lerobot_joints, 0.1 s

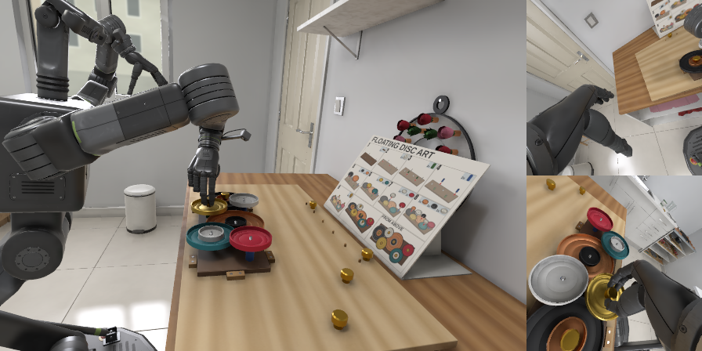R joints 121 25 -113 107 116 -109 -168, 384 -167 84, 0 0 -100, -46 -89 0, 21, tips 15 28 125, 24 64 126, 6 64 126, -10 40 66, -21 39 59. L joints 149 65 -74 124 -66 110 -115, 281 250 348, 0 0 -100, -100 0 0, 96, tips 15 12 123, 21 -106 124, 4 -106 125, -13 -107 122, -28 -104 102. Torso joints 218. Base. Camera 158 -883 372, 46 84 -27, 89 -46 7
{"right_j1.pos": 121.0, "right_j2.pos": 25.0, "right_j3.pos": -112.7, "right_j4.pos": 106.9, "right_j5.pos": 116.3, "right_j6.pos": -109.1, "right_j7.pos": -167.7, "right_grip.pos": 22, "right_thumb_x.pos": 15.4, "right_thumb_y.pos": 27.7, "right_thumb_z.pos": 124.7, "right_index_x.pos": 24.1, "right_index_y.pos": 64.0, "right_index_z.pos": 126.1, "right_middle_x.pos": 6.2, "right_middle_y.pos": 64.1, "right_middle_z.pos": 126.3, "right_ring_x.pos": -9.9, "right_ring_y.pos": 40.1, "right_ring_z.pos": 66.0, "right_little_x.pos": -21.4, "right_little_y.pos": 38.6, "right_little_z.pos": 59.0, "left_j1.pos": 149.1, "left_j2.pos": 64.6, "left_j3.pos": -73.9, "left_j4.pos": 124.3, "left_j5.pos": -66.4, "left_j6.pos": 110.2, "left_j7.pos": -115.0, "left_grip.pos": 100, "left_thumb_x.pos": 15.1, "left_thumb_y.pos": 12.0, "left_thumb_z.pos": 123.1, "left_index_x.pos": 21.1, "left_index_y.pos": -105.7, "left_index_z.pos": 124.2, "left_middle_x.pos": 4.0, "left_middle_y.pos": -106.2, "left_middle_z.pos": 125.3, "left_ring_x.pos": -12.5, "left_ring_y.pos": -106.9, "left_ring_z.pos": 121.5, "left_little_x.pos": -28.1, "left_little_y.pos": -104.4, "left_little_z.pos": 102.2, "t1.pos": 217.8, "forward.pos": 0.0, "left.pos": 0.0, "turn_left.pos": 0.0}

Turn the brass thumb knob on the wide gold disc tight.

{"right_j1.pos": 120.3, "right_j2.pos": 25.4, "right_j3.pos": -113.0, "right_j4.pos": 103.9, "right_j5.pos": 120.4, "right_j6.pos": -108.8, "right_j7.pos": -161.1, "right_grip.pos": 6, "right_thumb_x.pos": 15.8, "right_thumb_y.pos": 33.7, "right_thumb_z.pos": 122.7, "right_index_x.pos": 23.7, "right_index_y.pos": 59.9, "right_index_z.pos": 124.6, "right_middle_x.pos": 6.3, "right_middle_y.pos": 60.1, "right_middle_z.pos": 124.3, "right_ring_x.pos": -9.9, "right_ring_y.pos": 40.1, "right_ring_z.pos": 65.9, "right_little_x.pos": -21.2, "right_little_y.pos": 38.6, "right_little_z.pos": 59.1, "left_j1.pos": 149.1, "left_j2.pos": 64.6, "left_j3.pos": -73.9, "left_j4.pos": 124.2, "left_j5.pos": -66.4, "left_j6.pos": 110.2, "left_j7.pos": -115.0, "left_grip.pos": 100, "left_thumb_x.pos": 15.1, "left_thumb_y.pos": 12.0, "left_thumb_z.pos": 123.1, "left_index_x.pos": 21.1, "left_index_y.pos": -105.7, "left_index_z.pos": 124.2, "left_middle_x.pos": 4.0, "left_middle_y.pos": -106.2, "left_middle_z.pos": 125.3, "left_ring_x.pos": -12.5, "left_ring_y.pos": -106.9, "left_ring_z.pos": 121.5, "left_little_x.pos": -28.1, "left_little_y.pos": -104.4, "left_little_z.pos": 102.2, "t1.pos": 217.8, "forward.pos": 0.0, "left.pos": 0.0, "turn_left.pos": 0.0}
